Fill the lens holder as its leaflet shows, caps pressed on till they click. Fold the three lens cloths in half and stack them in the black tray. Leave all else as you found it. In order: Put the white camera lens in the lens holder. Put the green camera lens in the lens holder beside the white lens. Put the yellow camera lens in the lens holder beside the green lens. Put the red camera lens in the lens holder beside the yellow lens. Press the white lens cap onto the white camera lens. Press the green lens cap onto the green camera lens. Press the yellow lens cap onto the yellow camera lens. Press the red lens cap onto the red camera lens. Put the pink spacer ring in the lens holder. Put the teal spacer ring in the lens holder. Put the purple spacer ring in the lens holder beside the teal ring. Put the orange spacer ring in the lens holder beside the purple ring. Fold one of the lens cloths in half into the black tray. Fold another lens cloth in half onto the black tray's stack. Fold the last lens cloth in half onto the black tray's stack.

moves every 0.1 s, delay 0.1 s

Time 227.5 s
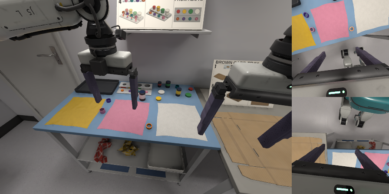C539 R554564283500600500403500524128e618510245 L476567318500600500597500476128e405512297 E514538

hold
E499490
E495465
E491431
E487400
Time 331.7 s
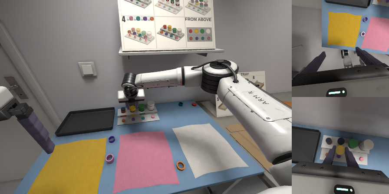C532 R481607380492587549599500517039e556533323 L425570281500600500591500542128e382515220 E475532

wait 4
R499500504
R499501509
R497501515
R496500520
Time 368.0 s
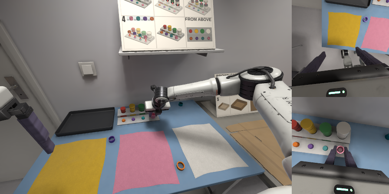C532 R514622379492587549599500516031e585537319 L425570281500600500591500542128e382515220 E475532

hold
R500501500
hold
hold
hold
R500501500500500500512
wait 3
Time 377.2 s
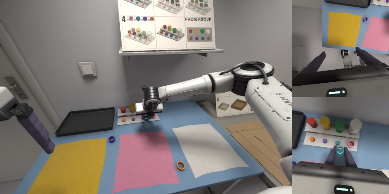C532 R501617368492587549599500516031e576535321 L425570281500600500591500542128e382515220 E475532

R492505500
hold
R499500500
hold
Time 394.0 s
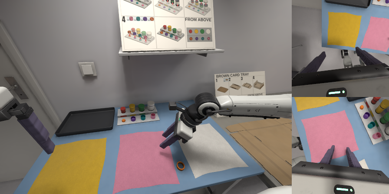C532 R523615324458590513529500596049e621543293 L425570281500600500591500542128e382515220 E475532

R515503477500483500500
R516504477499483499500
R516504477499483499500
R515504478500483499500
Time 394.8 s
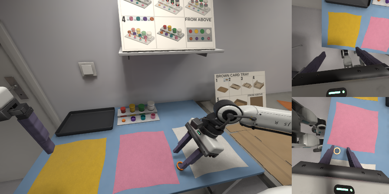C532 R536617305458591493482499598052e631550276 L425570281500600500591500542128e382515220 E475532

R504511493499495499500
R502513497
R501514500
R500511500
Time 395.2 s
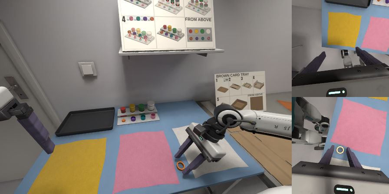C532 R538622303459591489475500597052e631551275 L425570281500600500591500542128e382515220 E475532

R500508500
hold
hold
R500500500500500500460
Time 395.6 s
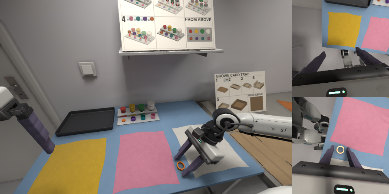C532 R538625303459591489476500597052e631551275 L425570281500600500591500542128e382515220 E475532

R500500500500500500460
R500500500500500500460
R500500500500500500460
R500500500500500500469
hold
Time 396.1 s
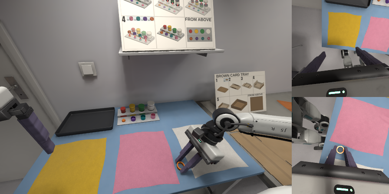C532 R538625303459591489475500597030e631551275 L425570281500600500591500542128e382515220 E475532

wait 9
R500495500
R500491500
R499488501500501500500
R497486502500502500500
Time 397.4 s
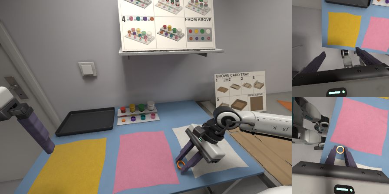C532 R538622303459591490476500597030e631551275 L425570281500600500591500542128e382515220 E475532

R495490505500504500500
R492494510500508501500
R487497516500512501500
R484498519500515500500
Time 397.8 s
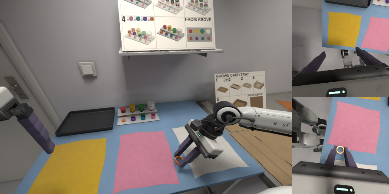C532 R534619307458590495488500599030e630550278 L425570281500600500591500542128e382515220 E475532

R482498520500517500500
R482498521501517500500
R483499522501517500500
R483499522500518500500
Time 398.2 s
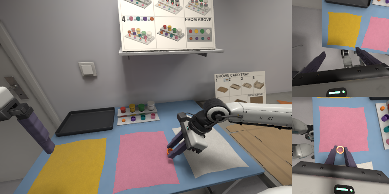C532 R527618315458591504510500600030e626546285 L425570281500600500591500542128e382515220 E475532

R482499521500517500500
R480499521501517501500
R479499521501517501500
R477499521500517500500
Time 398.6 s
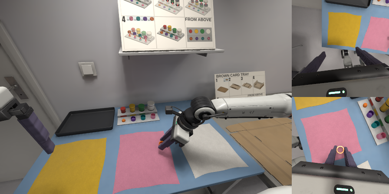C532 R518618326461591516538500592030e616541299 L425570281500600500591500542128e382515220 E475532

R475500522500517500500
R472500523500517500500
R470500524500517501500
R469501523500518500500e459490525
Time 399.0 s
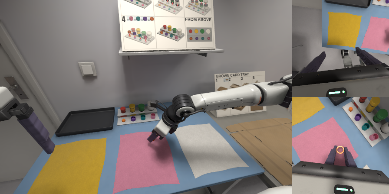C532 R507618335466591524558500582030e605538308 L425570281500600500591500542128e382515220 E475532

R468502524501518500500
R467501524501517500500
R467501524501517501500
R467502523501517501500
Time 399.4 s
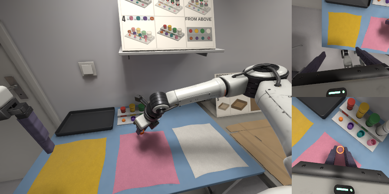C532 R491618347474591533579500561030e581535320 L425570281500600500591500542128e382515220 E475532

R467502523500517500500
R467501523500517500500e452500507
R470501521501515500500e454501504
R473501520501514501500e461503501
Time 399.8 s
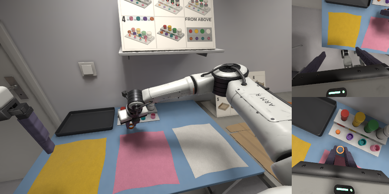C532 R479620355483591538591500542030e565536323 L425570281500600500591500542128e382515220 E475532

R478501516501511501500
R483501513501508500500
R489500509500506500500
R494500505500504500500
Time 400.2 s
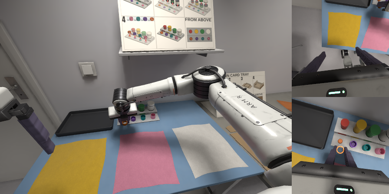C532 R470620362489591541596500527030e550538323 L425570281500600500591500542128e382515220 E475532

R497500502
hold
hold
hold
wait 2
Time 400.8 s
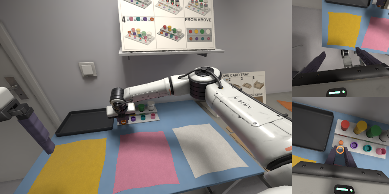C532 R469620363490591541597500525030e547539323 L425570281500600500591500542128e382515220 E475532

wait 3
R499500504
R498500508
R497501512
R496501515
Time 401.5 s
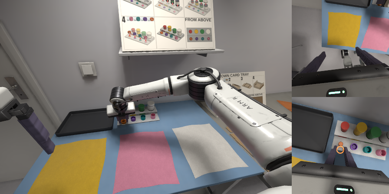C532 R468620365490591541597500525030e546539323 L425570281500600500591500542128e382515220 E475532

R496500515
R497500511
R498502506
R499504503
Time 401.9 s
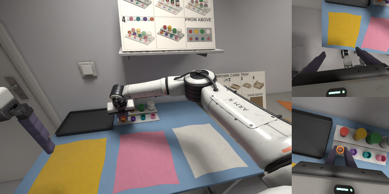C532 R467621371490591541597500525030e544541323 L425570281500600500591500542128e382515220 E475532

R500505501
R500505501
R500505500
R500504500
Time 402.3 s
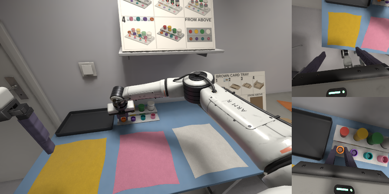C532 R467623371490591541597500525030e543542323 L425570281500600500591500542128e382515220 E475532

R500504500
R500504500
hold
hold
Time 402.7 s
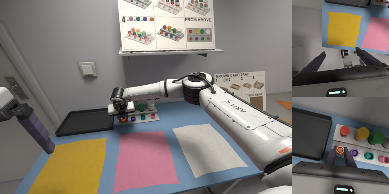C532 R467624371490591541597500525030e543543323 L425570281500600500591500542128e382515220 E475532

R500502500500500500512
hold
hold
hold
R500497500
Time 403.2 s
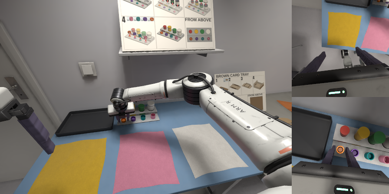C532 R467624371490591541597500525042e543543323 L425570281500600500591500542128e382515220 E475532

R500494500
R500489500
R500486500
R500486500
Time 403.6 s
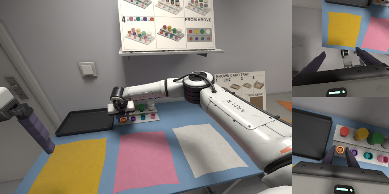C532 R467621371490591541597500525042e544541323 L425570281500600500591500542128e382515220 E475532

R500490500
R500495500
R500498500
hold
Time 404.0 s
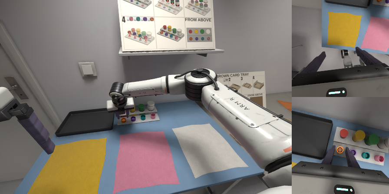C532 R467617371490591541597500525042e544540323 L425570281500600500591500542128e382515220 E475532

hold
E502501
E518505
E548512
E581519
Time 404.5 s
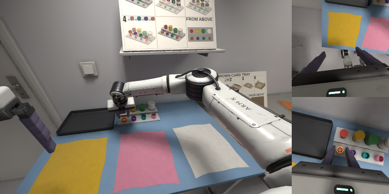C533 R472617372491591541598500521042e548539321 L427570284500600500592500538128e382515225 E477533

E602524
E603525
E583520
hold
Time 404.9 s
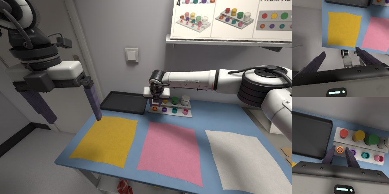C539 R533615372508591542598500480042e582537295 L456568309500600500600500498128e392512273 E501538

hold
hold
hold
hold
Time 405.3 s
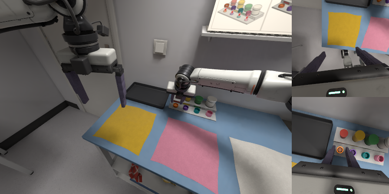C540 R550614368513591540595500468042e589536285 L467567314500600500599500486128e398512286 E508540

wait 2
R497500497499498499500 L499503502500498500497
R494499494497494498500 L498506504500495500490
R489499490496490498500 L497510507500491499500
R485499486495487497500 L496512509500487499483
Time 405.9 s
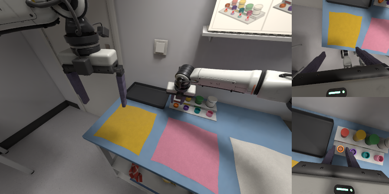C540 R549614366513591539596498472042e589536285 L466568315500600500599500489128e398512287 E508540

R483498484494486496500 L495514511500486499500
R482498484494485497500 L495515511500486499493
R482499484494485497500 L495515511499486499500
R483499484494485497500 L495515511499486499492
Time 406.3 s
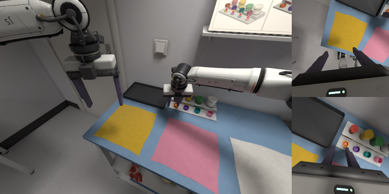C540 R542613359509594533600491496042e588534286 L464575320502600500599498512104e396516287 E508540

R483499484494485497500 L495515511500485499500
R483499484495485498500 L495515511500485499493
R483499484495485498500 L495514510500486500500
R483498484495484498500 L496515511499486500493
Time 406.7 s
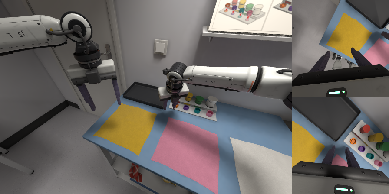C540 R535613353507596528598488517042e586534286 L462581325503600499595497532089e395518287 E508540

R482498484495484499500 L496515511499486499500
R483499484495485499500 L495515511500486499492
R483499483495485499500 L495515511500486499500
R483499483495484499500e493496501 L495514511499486499493e500503501
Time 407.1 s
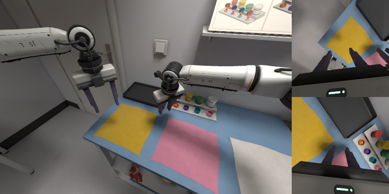C540 R527612346503597522591488540042e584533287 L460587329504600499586497551074e395521288 E508540

R482499484495484499500 L495515511499486499500e501502501
R482498484496485500500 L495514511499486499493
R483499484496485500500 L496515510499486500500
R483499484496484500500 L496515510499486500493
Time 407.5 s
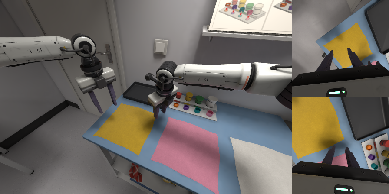C540 R519611338499599515576490564042e581532287 L458594335506600498571497571060e396523290 E508540

R482499484496484501500 L495515511499486499500
R483499483496484501500 L495515511499486499492
R483499484497484501500 L495515511499486500500
R483498484497484501497 L496516511499486500495
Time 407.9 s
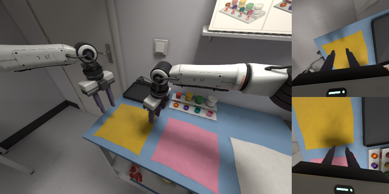C540 R511611331496599509558495581042e579533288 L456601339507600497554498584045e396526291 E508540

R484499485497486501500 L496518510499488500500
R487501488497488501500 L497521507499490500500
R491505491498492501500 L498521504500494500500
R494508494499495501500 L499520502
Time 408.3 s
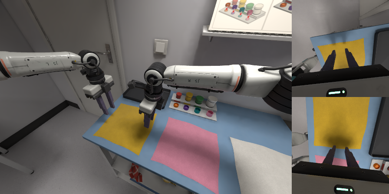C540 R505611325493600504541499591039e576534289 L454609343508600496539500592040e397530293 E508540

R497512497 L500517501
R499515499500499500500 L500514500
R500513500 L500510500
R500508501 L500506500
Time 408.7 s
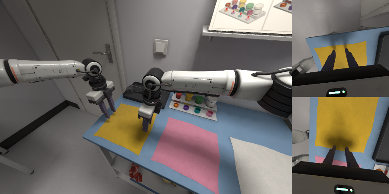C540 R503616323492600503538500593039e576537289 L454616343508600497538500592040e398532293 E508540

R500503501 L500503500
R500501500
hold
hold
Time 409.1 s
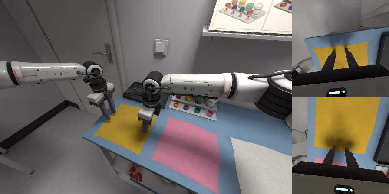C540 R503618324492600503538500593039e575538289 L454618343508600497538500592040e398533294 E508540

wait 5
R500502500 L500502500
R500505500 L500505500
R500508500 L500508500e501501501
R500508500 L500508500e501501501
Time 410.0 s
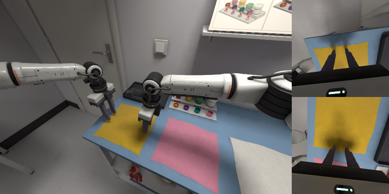C540 R503618324492600504538500593039e575538289 L454618343508600497538500592040e398533294 E508540

R500508500 L500508500e501502501
R500508500 L500508500e501503501
R500507500 L500507500e501502501
R500505500 L500506500
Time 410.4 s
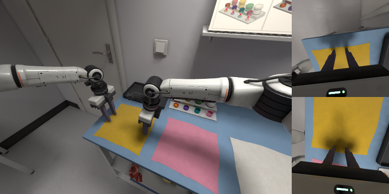C540 R503623324492600503538500593039e575541289 L454622343508600497538500592040e398534294 E508540

R500503500
hold
hold
R500502500500500500492 L500502500500499499490
L500502500500499499490
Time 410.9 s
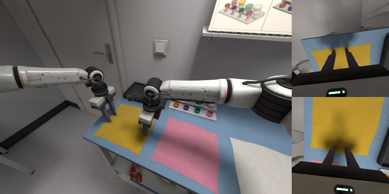C540 R503623324492600504538500593039e575541290 L454623344508600497538500592040e398535295 E508540

L501502500499500500490
hold
L500502500500500500503
hold
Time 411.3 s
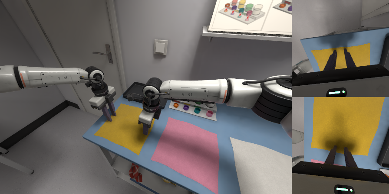C540 R503623324492600503538500593032e575541290 L454623344508600497538500593030e399535295 E508540

R500502500500500500494 L500502500500500500492
hold
hold
hold
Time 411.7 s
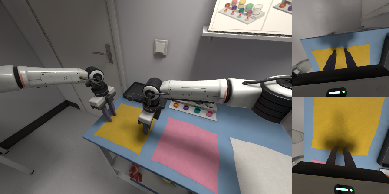C540 R503623324492600503538500593027e575541290 L454623344508600497538500593033e398535295 E508540

hold
hold
R500502500500500500493 L500502500500500500494
hold
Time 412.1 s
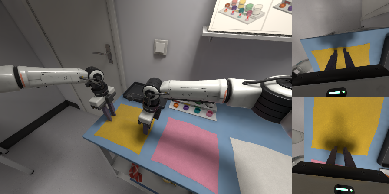C540 R503623324492600503538500593027e575541290 L454623344508600497538500593021e398535295 E508540

hold
R500502501500500500504
hold
R500502500
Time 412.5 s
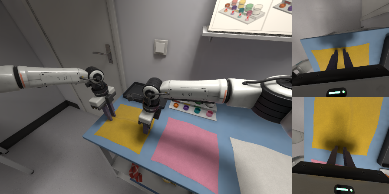C540 R503623324492600503538500593020e575541290 L454623344508600497538500593020e398535295 E508540

R500502500500500500494 L500502500500500499493
hold
R500502500500500500493
L500502500499500500504
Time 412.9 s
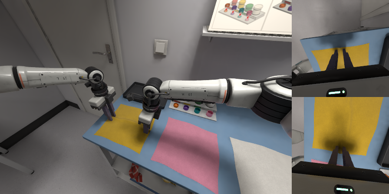C540 R503623324492600503538500593015e575541290 L454623344508600497538499593020e398535294 E508540

L499502499499500500510
hold
hold
R501502500500500500495 L499502499500500501495
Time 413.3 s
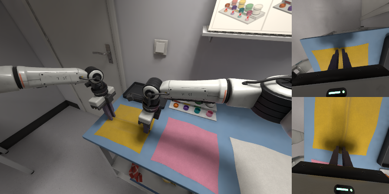C540 R503623324492600503538500593014e575541290 L454623344509600497538500593023e398535294 E508540

hold
hold
L500502500
hold
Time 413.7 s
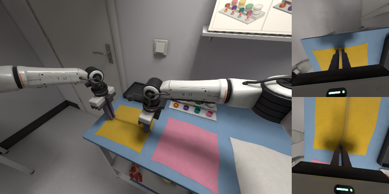C540 R503623324492600504538500593009e575541290 L454623344508600497538500593009e398535294 E508540

hold
R500502500500500500495 L500502500500500500495
hold
hold
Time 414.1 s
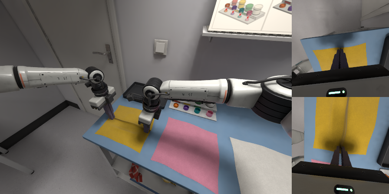C540 R503623324492600504538500593009e575541290 L454623344508600497538500593002e398535294 E508540

hold
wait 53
R501499501 L500499500
R501495501 L500495500
R500488501501500500500 L500487501501500499500
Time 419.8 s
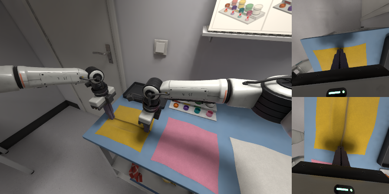C540 R503623324492600504538500593002e575541290 L454623343508600497538500593002e398535294 E508540

R500481500 L500481501
R501477500501500499500 L500478500501500499500
R501476501501500499500 L500476501501500499500
R500475501502500499500 L500475501502500500500
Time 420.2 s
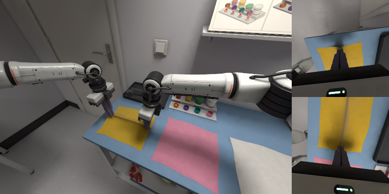C540 R503616324492600505538498593002e576537289 L454616344509600498538498593002e397532293 E508540

R500475500502500499500 L500475501502500500500
R501476501 L501475501502500499500
R501476503502500499500 L501476502502500499500
R502476505503500498500 L502477505502500499500e500489497
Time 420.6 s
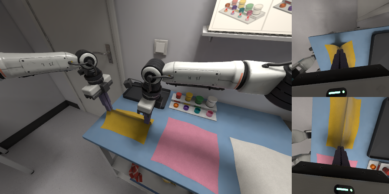C540 R504604324494599508538495592002e576529288 L455603344510599502537494593002e394527290 E508540

R503477508504500498500 L504478509503500499500e502489498
R505480512505500498500 L506480513505501498500
R507483515506501498500 L507482516506501498500
R509484519507501497500 L508483520507500497500
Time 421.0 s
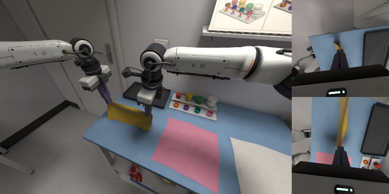C540 R505595328496599514538489592002e576525287 L456595348512599507538489592002e395524290 E508540

R510485523508500496500 L510485524509500496500
R511486526509500496500 L511487527510501496500
R512487527510501496500 L512487529510501496500
R513489528510501496500 L513488530510501496500
